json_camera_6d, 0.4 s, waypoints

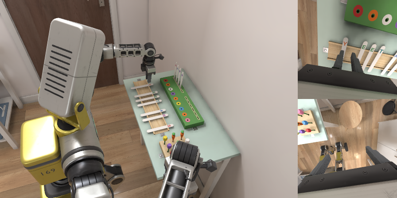R 86 283 680, -1 69 72, 37 67 -64, 110. L -3 -123 1331, -3 70 71, 30 69 -66, 23. Base. Camera 947, 1 -69 -72
{"right": {"position": [0.086, 0.283, 0.680], "rotation": [0.931, -0.259, 0.258, 0.365, 0.673, -0.643], "gripper": 0.110}, "left": {"position": [-0.003, -0.123, 1.331], "rotation": [0.952, -0.195, 0.234, 0.303, 0.685, -0.662], "gripper": 0.023}, "base": [0.000, 0.000, 0.000]}

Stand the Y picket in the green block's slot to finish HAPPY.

{"right": {"position": [0.086, 0.283, 0.680], "rotation": [0.931, -0.259, 0.258, 0.365, 0.673, -0.643], "gripper": 0.110}, "left": {"position": [-0.021, -0.110, 1.354], "rotation": [0.934, -0.080, 0.347, 0.303, 0.691, -0.656], "gripper": 0.023}, "base": [0.000, 0.000, 0.000]}
